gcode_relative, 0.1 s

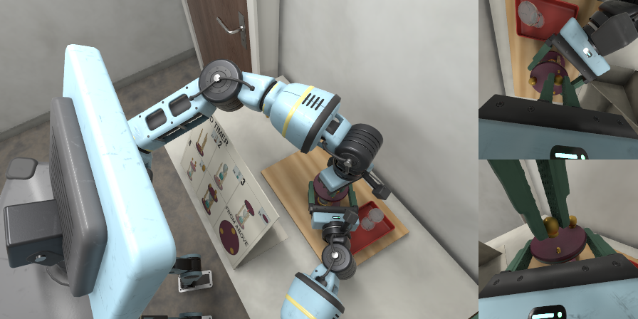R 613 188 133, 16 98 -14, 99 -17 -1, 95. L 610 154 190, -1 1 -100, -93 -37 0, 17. Base. Camera 402 -124 886, -4 50 -86, 99 -9 -10

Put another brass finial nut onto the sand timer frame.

T1 G91 G1 X0.0 Y0.0 Z0.0 A0.0 B0.0 C0.0 S84.0
T2 G91 G1 X0.3 Y-0.7 Z-0.3 A-0.1 B0.3 C1.0 S10.1
